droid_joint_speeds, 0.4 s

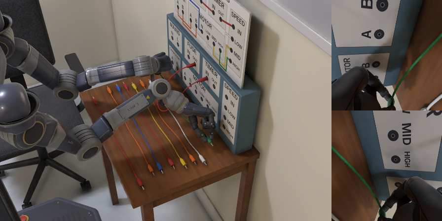R joints -30 41 22 64 -60 -68 -3, 638 -204 55, 1 -71 -70, 100 1 0, 1, tips 15 35 124, 16 58 126, 7 44 65, -10 41 58, -21 40 52. L joints -6 40 -20 65 -39 -81 8, 632 212 56, -1 72 -70, -100 -2 0, 1, tips 15 -36 124, 16 -59 126, 6 -44 65, -10 -41 58, -22 -40 53. Torso joints 528. Base. Camera 137 -1064 1120, 27 67 -69, 91 -41 -3

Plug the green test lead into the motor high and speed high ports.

[-0.01, 0.03, 0.02, 0.06, 0.05, -0.04, -0.06, 1.00, 0.000, 0.000, 0.000, 0.000, 0.000, 0.000, 0.000, 0.003, -0.002, -0.002, 0.002, -0.001, -0.001, 0.002, -0.001, 0.00, 0.02, 0.03, 0.06, 0.05, -0.04, -0.04, 1.00, 0.000, 0.000, 0.000, 0.000, 0.000, 0.000, 0.000, 0.000, 0.000, 0.000, 0.000, 0.000, 0.000, 0.000, 0.000, 0.000, 0.000, 0.000, 0.000]
